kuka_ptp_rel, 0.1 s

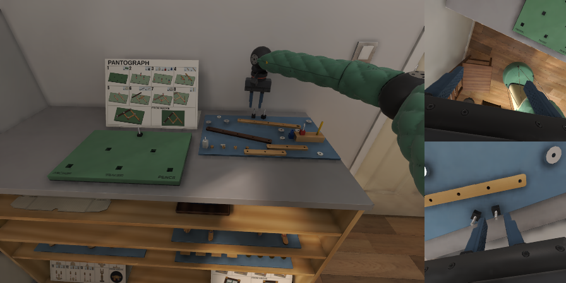R joints 97 35 -97 66 -84 90 -132, 989 -307 77, 0 -1 -100, 30 95 -1, 31. L joints 169 68 -134 101 121 -116 30, 548 543 485, 0 0 -100, 0 -100 0, 110. Torso joints 538. Base. Head -6 34. Camera 150 -8 465, 82 -9 -57, -11 -99 0

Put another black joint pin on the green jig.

R: PTP_REL {A1 0.30, A2 -0.06, A3 -1.30, A4 0.03, A5 0.70, A6 -0.93, A7 -0.04}
L: PTP_REL {A1 0.01, A2 -0.17, A3 0.06, A4 -0.23, A5 0.10, A6 -0.10, A7 -0.08}
SET_torso({t1 -2.3})
